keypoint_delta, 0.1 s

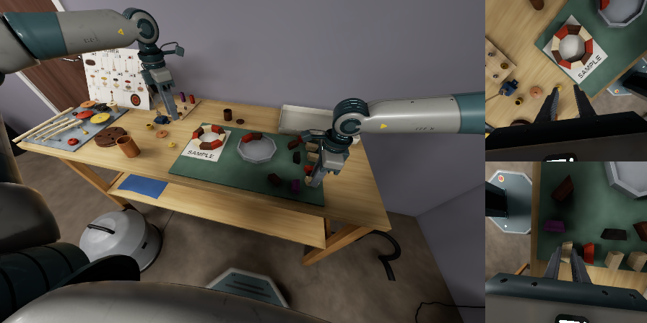R 255 479 332, 0 100 0, 25 0 97, 23. L -267 346 544, 0 100 -1, 61 -1 -79, 39. Camera 519, 0 75 66, 100 0 0

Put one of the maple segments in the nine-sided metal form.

R501491499505499522493500478 L500500500500500500500500500
